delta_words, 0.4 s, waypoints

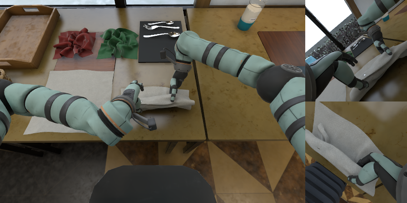R 73 494 260, -20 17 -97, 0 98 18, 12, tips 13 22 105, 18 47 106, 4 45 105. L -41 437 235, 18 96 22, 0 22 -97, 60, tips 13 -3 105, 18 -76 105, 3 -76 105. Base. Head 0 52. Camera 542, 0 89 46, 100 0 0

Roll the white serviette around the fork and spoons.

R right 0 tipaway 0 close 10t501514496i499489496m500497499 L right 5 down 5 near 13 tipaway 7 tipleft 1t500499500i500501500m500501500 B500500500
